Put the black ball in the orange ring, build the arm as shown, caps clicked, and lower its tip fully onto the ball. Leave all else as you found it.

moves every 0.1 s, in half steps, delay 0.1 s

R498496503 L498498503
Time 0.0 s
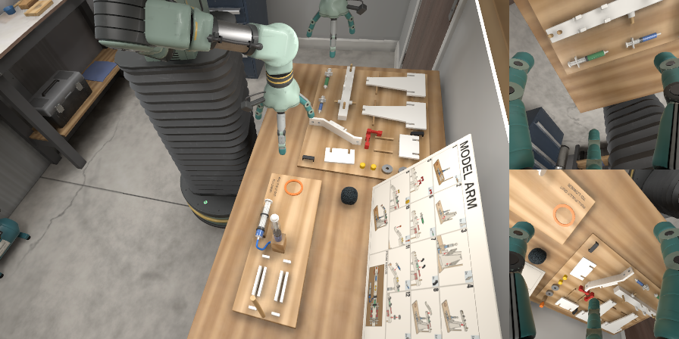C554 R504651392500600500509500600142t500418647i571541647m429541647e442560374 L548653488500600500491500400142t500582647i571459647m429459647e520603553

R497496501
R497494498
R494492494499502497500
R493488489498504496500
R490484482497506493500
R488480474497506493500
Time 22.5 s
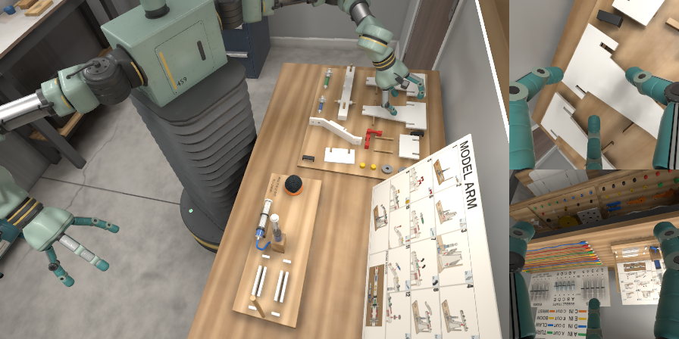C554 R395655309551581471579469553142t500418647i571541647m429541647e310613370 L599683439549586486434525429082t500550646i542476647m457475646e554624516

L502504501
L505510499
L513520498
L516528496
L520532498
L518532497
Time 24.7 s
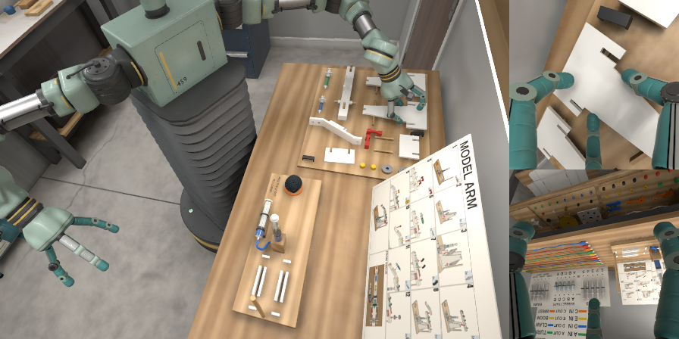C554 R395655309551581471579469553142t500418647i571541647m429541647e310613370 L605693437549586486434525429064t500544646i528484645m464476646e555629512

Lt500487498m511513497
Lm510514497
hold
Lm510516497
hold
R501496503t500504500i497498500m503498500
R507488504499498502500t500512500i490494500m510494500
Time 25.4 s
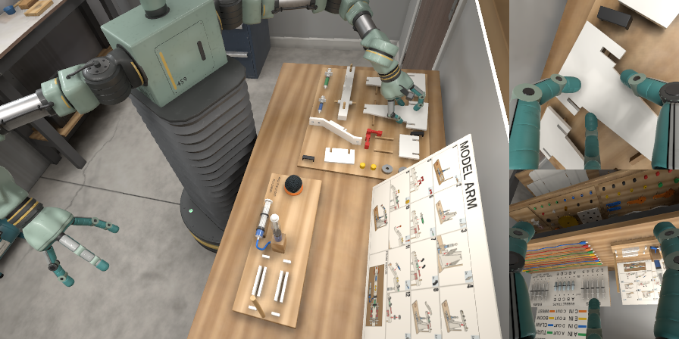C554 R395655309551581471579469553142t500418647i571541647m429541647e310613370 L605693437549586485434525429059t500543646i523487643m465475646e555629512

R516478508497494505500i490494500m510494500
R531462511497488510500t500510499i491495499m509495499 Lm509517497
R543448514495484513500t500507499i491495499m509495499
R553436517495480516500t500506500i490495500m510495500 L500494500
R559428519494478518500t500505500i489494500m511494500 L500490500
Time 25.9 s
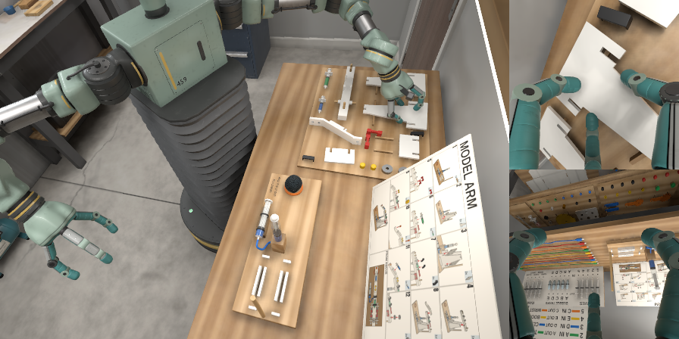C554 R400649311548583473577475559114t500434646i556532646m444532646e315613363 L605693437549586486434525429060t500544646i523487643m463476647e555629512

R560424520494478518500t500506500i489494500m511494500 L499482502
R562424521494476518500t500507500i490494500m510494500 L499472502
R562424521494476518500t500508500i490494500m510494500 L498456503
R562426521494476518500t500509500i490494500m510494500 L496444500
R560428520495478516500t500509500i490494500m510494500 L486442489495496504500
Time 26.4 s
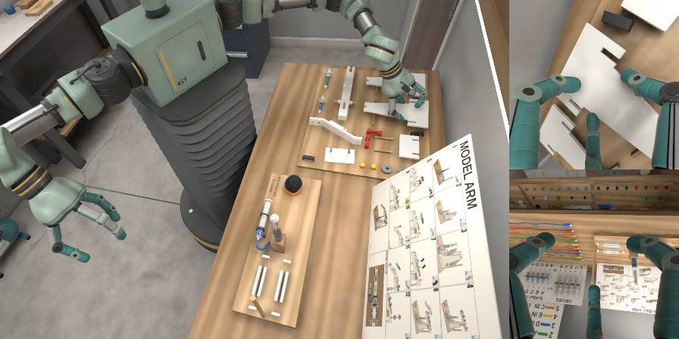C554 R413633315541588477568487573085t500444646i541524647m459524647e332616345 L605688437549586485434525429060t500544647i523487643m463476647e555626512

R562434521497478517500t500509500i490494500m510494500 L470446475488492512500
R568446522497476517500t500511500i490494500m510494500 L450458454481488521500
R575460526497476517500t500512500i490494500m510494500 L433468437474486529500
R583476529497474517500t500512500i490494500m510494500 L420476424471482536500
R588488529498474515500t500512500i496497500m504497500 L414478418469480540500
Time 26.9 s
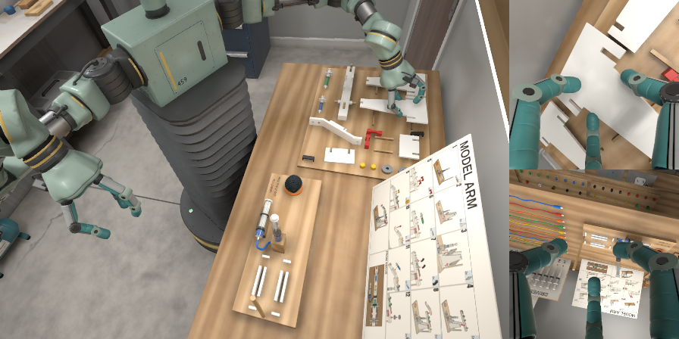C554 R426622318534592481556496583055t500458646i528516647m472516647e351612334 L598679430541589480437512423060t500544647i523487643m463476647e555624510

R592496529498474515500t500512500i495497500m505497500 L410478416471480541500
R592498529498474515500t500512500e598462480 L410480416473480542500
R590498528498476515500t500505499i490495497m510495497e590460486 L410478416474480543500
R586496528499476513500t500502500i498499500m502499500 L412480417475480546500
R586496528499476513500t500505499i494497498m506496498 L412480417477480547500
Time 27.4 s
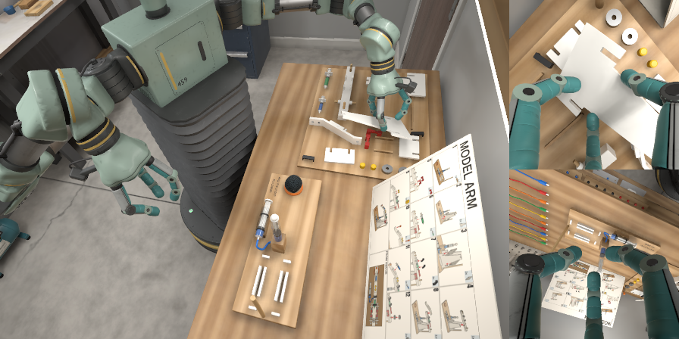C554 R448621325525596486538504593028t500475646i518510646m482510646e376602328 L576675409515592463454474415060t500544647i523487643m463476647e557628499

R590496528499474513500t500513496i488493494m512493494 L412480417480480549500
R593498528501474514500t500501500i501500500m499500500 L412480417483482548500
R593498528502474513500i506503502m494504502 L413480416485482549500
R589498527502474513500 L413480416485482549500
R586498528500474512500 L412480417486482550500
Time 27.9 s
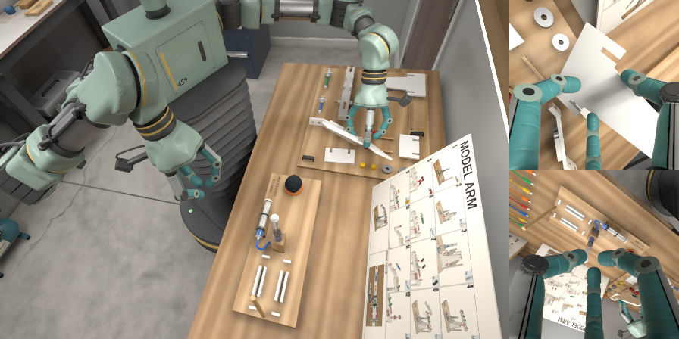C554 R467621331517598491519506598024t500478646i517509645m483509645e397596329 L557671390489587451480450416060t500544647i523487643m463476647e556634486

R586496528501474510500m498501501 L410480416491484550500m509516497
R589496530503474511500 L410482416493484551500
R592496529503474511500 L411480414493486551500
R592498529503472511500 L410482416494486552500
R592498529503472511500 L412482417497488552500
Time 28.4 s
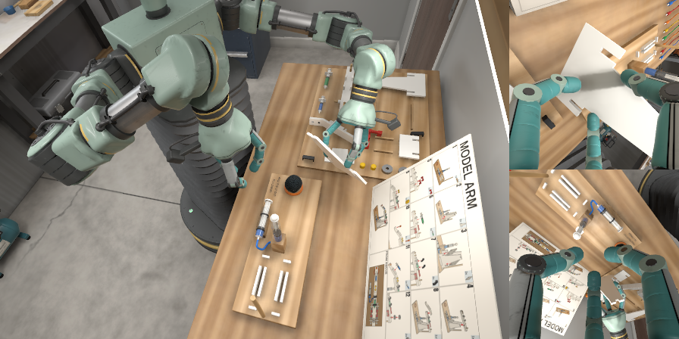C554 R485621336510599495501505600030t500477646i520511646m480512647e414591334 L540667373467576444508443418060t500544647i523487643m462477647e553640474

R589498530503472511500 L410482416499488553500
R586498528503474511500 L412482417502490552500
R578496526504476509500 L417484420501492549500
R562496521503482507500 L433486437501494540500
R545498515502488504500 L450488454501496529500
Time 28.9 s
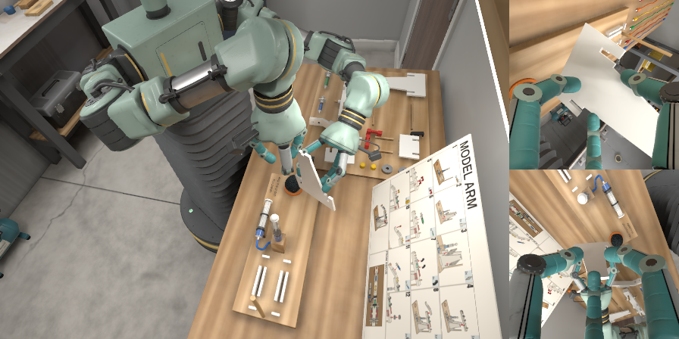C554 R506621343501600499478501598030t500477646i520511646m480512647e439584349 L519663352444556440538453421060t500544647i523487643m462477647e543649455

R524498510502492501500 L471492478
R509496505500496500500 L485494491500498507500
hold
R496498502
hold
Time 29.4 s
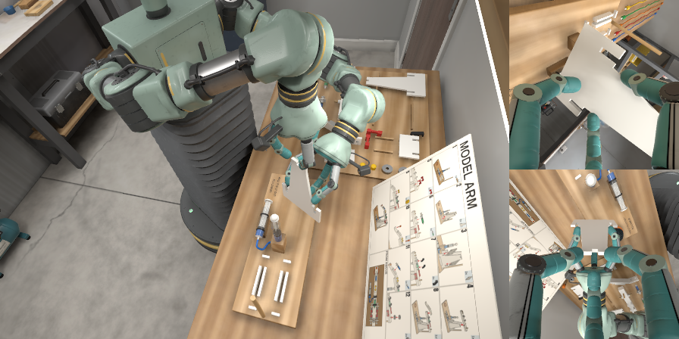C554 R510621344500600500474500597030t500477646i520511646m480512647e443584353 L514662348439551439544457421060t500544647i523487643m462477647e541651452

R496500502
R496506502
R495516501501502498500
R495534501
R493550500
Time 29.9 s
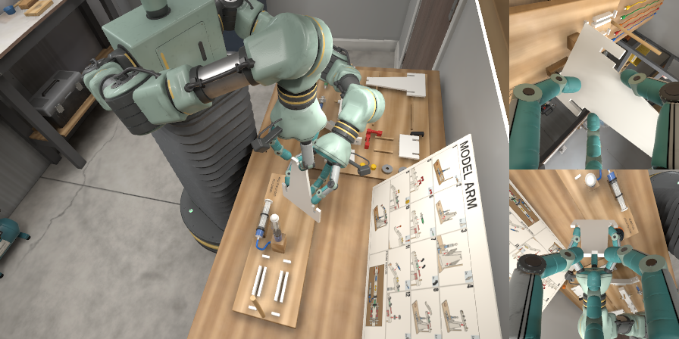C554 R510623344500600500475500597030t500477646i520511646m480512647e443585352 L514662348439551439544457421060t500544647i523487643m462477647e541651452

R495564501
R495568501
R498564503e500556481
R498554503e502552485
R498538503
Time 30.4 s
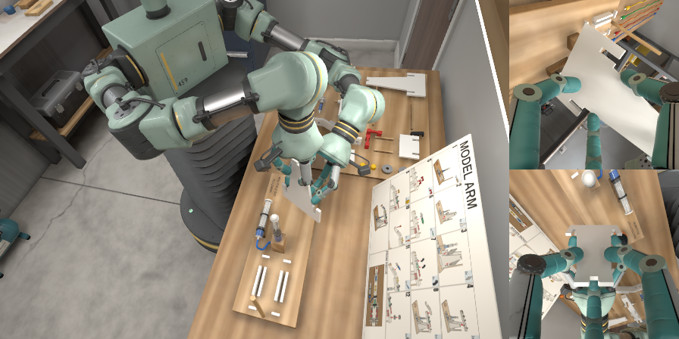C554 R510638344501600500475500597030t500477646i520511646m480512647e441596345 L514662348439551439544457421060t500544647i523487643m462477647e541651452

R496522502
hold
hold
hold
Rt500503500i497498500m504498500
Rt500504500i496498500
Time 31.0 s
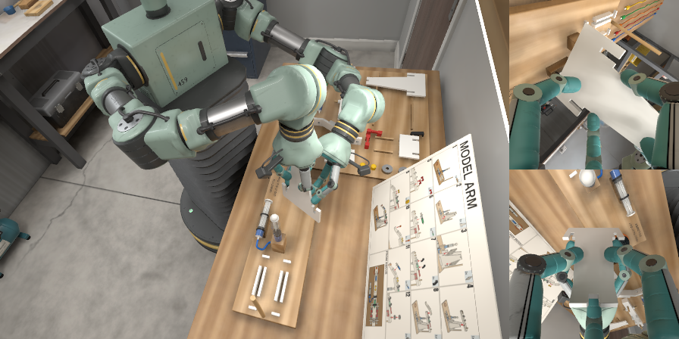C554 R510641344501600500475500597030t500477646i520511646m480512647e441599344 L514662348439551439544457421060t500544647i523487643m462477647e541651452

Rm505497500
Rt500504500i496498500m505497500
Rt500504501i496498501m505497500
Rt500504501m505497500
Rt500504500i496498500m505497500
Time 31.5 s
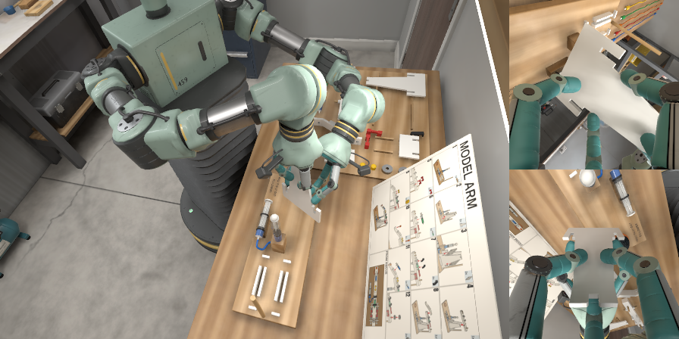C554 R510641344501600501475500597017t500483647i514508647m487508647e441599344 L514662348439551439544457421060t500544647i523487643m462477647e541651452

Rt500506500i494497500m505497500
Rt500506499i494497499m501499499
Rt500506500i499499499
Rt500506500
Rt500506499
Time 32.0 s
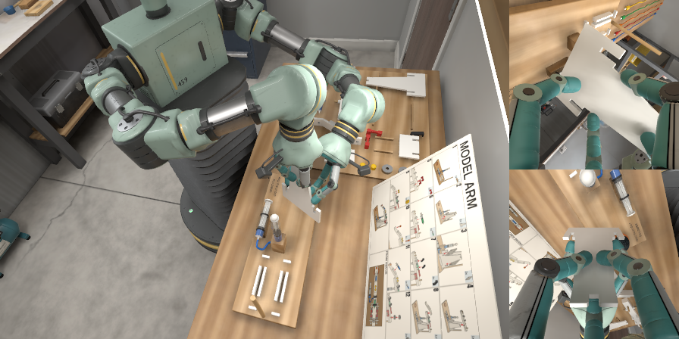C554 R510641344501600500475500597008t500490648i511506647m488507647e441599344 L514662348439551439544457421060t500544647i523487643m462477647e541651452

Rt500503498i495498498m505497497
Rt500507495i489494495m512493493
Rt500511493i484491491m518489489
Rt500512493i486492492m519489489
Ri487494493m518489489
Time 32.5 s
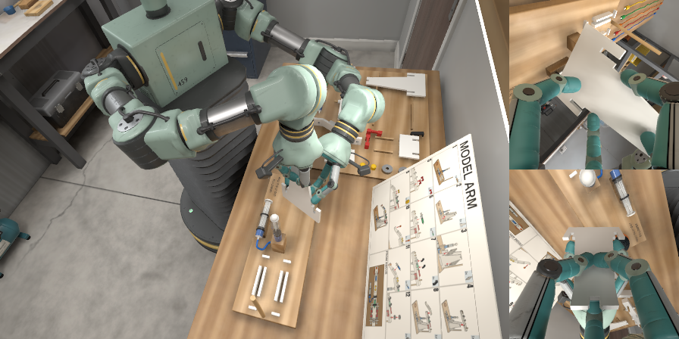C554 R510641344501600501475500597003t500492646i507503645m489507646e441599344 L514662348439551439544457421060t500544646i523487643m462477647e541651452

Ri488495493
Rm516489490
Ri488496493
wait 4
R495498501i487497492m517488489
hold
hold
hold
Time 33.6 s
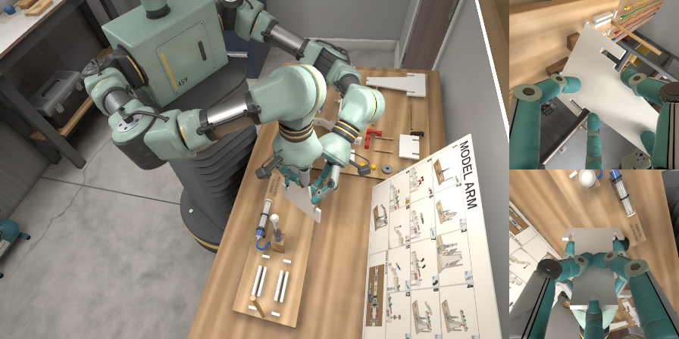C554 R510641344501600501475500597002t500492646i506502645m489506647e440599344 L514662348439551439544457421060t500544646i523487643m462477647e541651452

Lt500491499m510509498
Lt500497499m503504499
Lt500501500i501500500m499500500
Ri487494491m517490489 Lt500502500i502499500m498500500
Lt500503500i503498500m497499500
Lt500504500i504497500m496499500
Lt500505500i515491502m494498500
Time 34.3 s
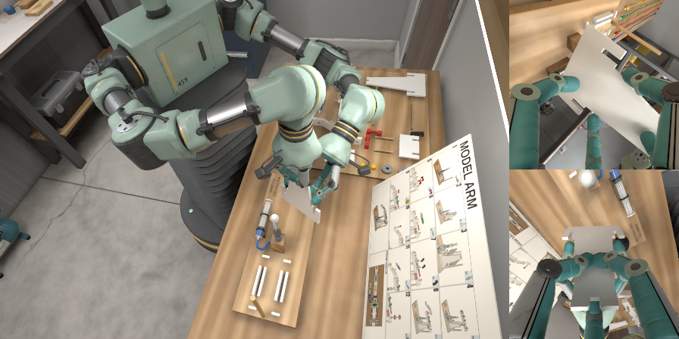C554 R510641344501600501475500597002t500492646i506502644m489507646e440599344 L514662348439551439544457421067t500547647i525485643m459475647e541651452

Lt500502500i515491503m497499500
Li513492503m500501500
Lt500499500i507496501
hold
Li502499500
hold
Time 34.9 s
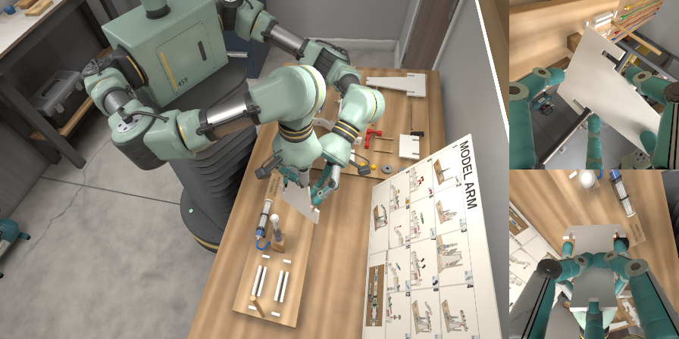C554 R510641344501600501475500597002t500492646i506502644m489507646e440599344 L514662348439551439544457421082t500549647i542476646m457475647e541651452

hold
L500496504
L503492507
L511486516
L521478524
L529472534
L531468537
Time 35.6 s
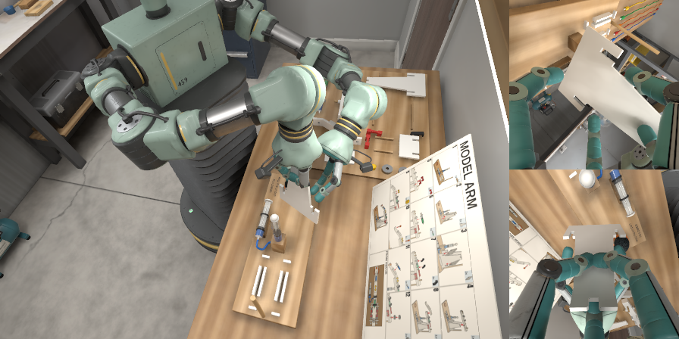C554 R510641344501600501475500597002t500492646i506502644m489507646e440599344 L516661350439551439544457421082t500549647i542476646m457475647e542650453

L527472533
Ri487495492m516488489 L519480523
L509488512
hold
hold
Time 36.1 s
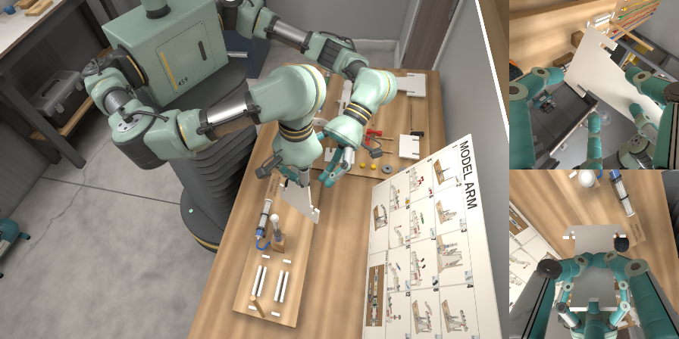C554 R510641344501600501475500597002t500492646i506502644m489506646e440599344 L522656356439551439544457421082t500549647i542476646m457475647e546647458

hold
R496496491499508497500 L507500516506494501500
R495496474499520497500 L520504533517484503500
R490496447500538496500 L539508560530472508500e521498547
R485496424500554496500 L552512580541460513500
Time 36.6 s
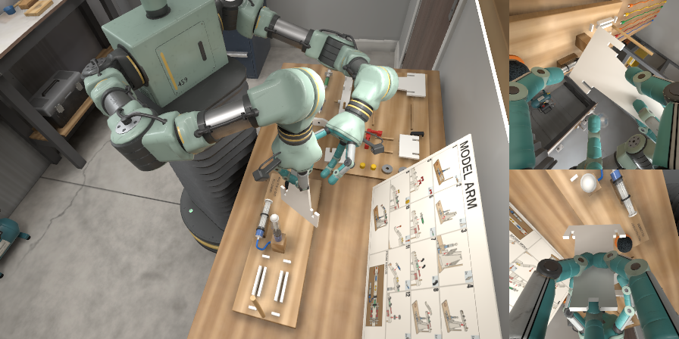C554 R509641340502600500485500599002t500492646i506502644m489506646e439599343 L525657360443555439551465422082t500549647i542476646m457475647e548646463

R477498402500568496500 L567518598549448515500
R468498390500578496500 L574520607551440516500
R459502389500580496500 L576520611551438516500
R452504392500578496500 L574520610546436516500
R447508401499574497500 L574520610545434515500
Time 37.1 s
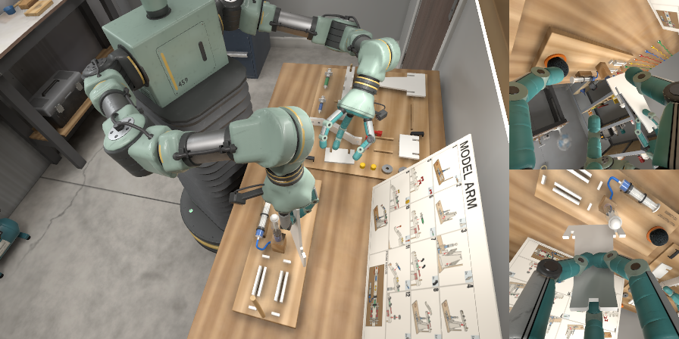C554 R504641319505600500533499594002t500492646i506502644m489506646e437600341 L540661380459569440580495440082t500549647i542476646m457475647e553644479

R446510407501570498500 L576520611542430516500
R452520427501558498500 L574520610538428514500
R462530447500544500500 L574520607534428513500
R475538471i486496492 L575520608531426511500
R487538487500512500500 L578522612529422510500
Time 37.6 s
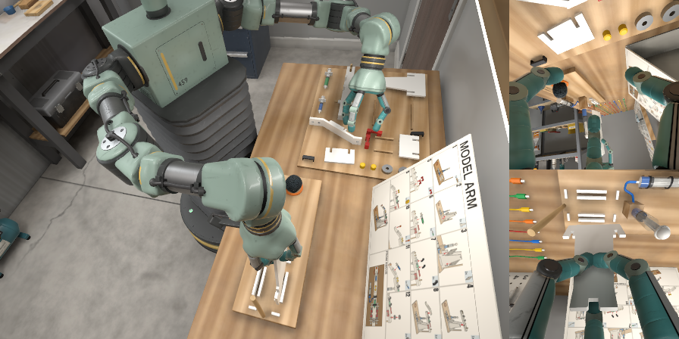C554 R495646302505600498571498570002t500492646i506502644m489506646e433603339 L557667404481582447598516491082t500549647i542476646m457475647e555639500

R494532499 L580522613525420508500
R496522502 L579522614521418508500
R495512504 L576520611518418506500
L574520607514420504500
L574522607511420502500
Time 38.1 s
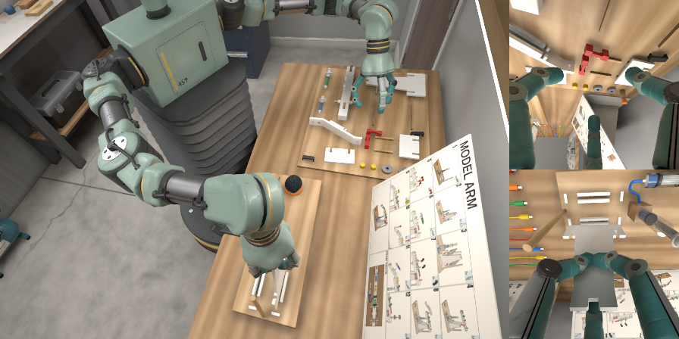C554 R495652301505600498573498568002t500492646i506502644m489506646e431607337 L575672428505590457584519551082t500549647i542476646m457475647e552636518

L575522608505418499500
L575522608501418498500
L574520607498418496500
L575520608496418495500
L575522608493418491500
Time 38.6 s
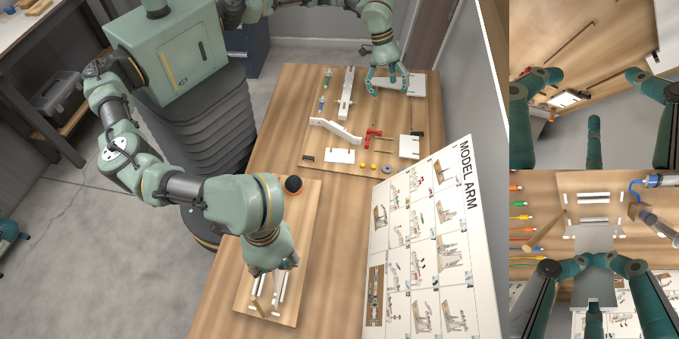C554 R495652301505600498573498568002t500492646i506502644m489506646e431608337 L594678454530591471534518592082t500549647i542476646m457475647e546633535

L575522605490420489500
L567520598488426488500
L553514578490442489500
L538510558492458490500
L520504533494476494500
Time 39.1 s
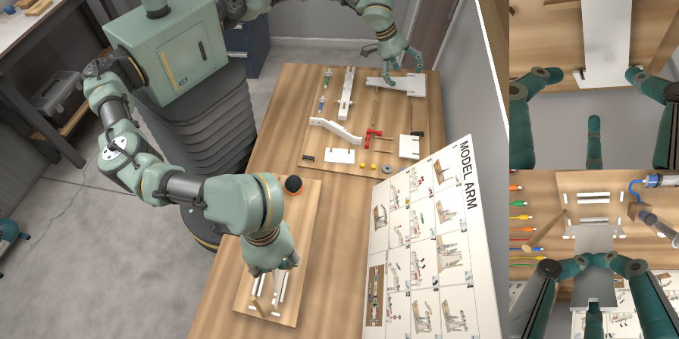C554 R495652301505600498573498568002t500492646i506502644m489506646e431608337 L609683474548586484487525596082t500549647i542476646m457475647e542631543

hold
hold
L497496501
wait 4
L495496497
hold
hold
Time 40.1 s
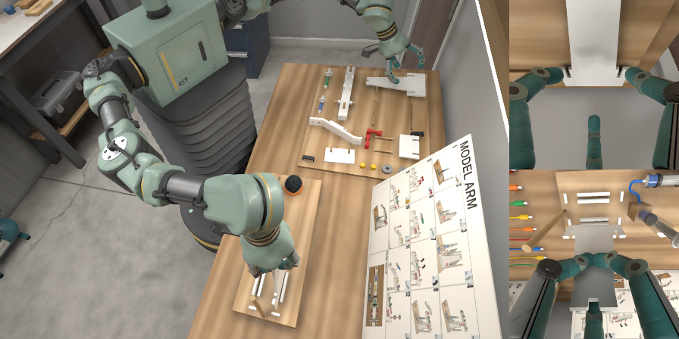C554 R495652301505600498573498568002t500492646i506502644m489506646e431608337 L610683476549586486483526595082t500549647i542476646m457475647e541630543

L497496501
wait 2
R495504504496498500500
R496512507493498500500
R495518509493498500500
R497518510493498500500
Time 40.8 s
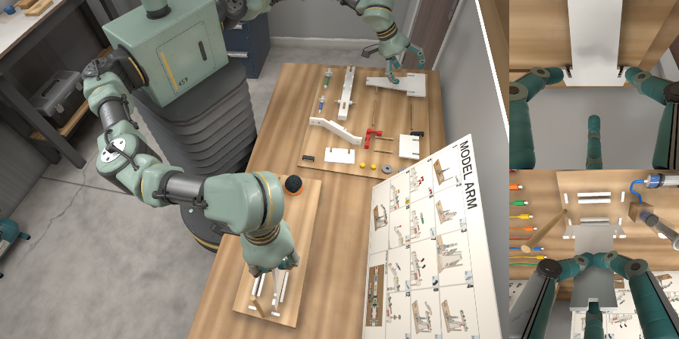C554 R495653301505600496572499569002t500492646i506502644m489506646e430608336 L610683476549586485483526595082t500549647i542476646m457475647e541630543

R496518507
R498516503
R497514501t500512493i486497492m516487489
R497512501
R497508505
